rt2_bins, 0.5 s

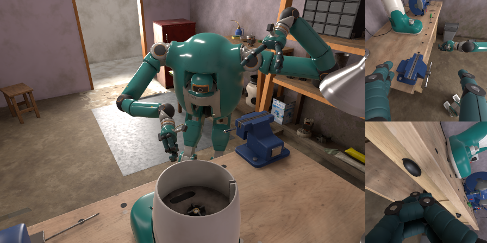R 618 3 140, 82 37 -43, 53 -24 81, 0, tips 0 2 130, 12 -33 63, -12 -33 63. L 345 279 444, 67 -36 -64, -53 -84 -8, 126, tips 0 75 145, 12 -74 147, -12 -74 147. Camera 1330 284 737, -83 -27 -49, -30 95 -3

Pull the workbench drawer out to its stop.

0 167 175 59 77 89 139 255 128 128 128 128 128 128 128 128 128 128 128 128 128 128 128 0 128 128 128 128 128 128 128 128 128
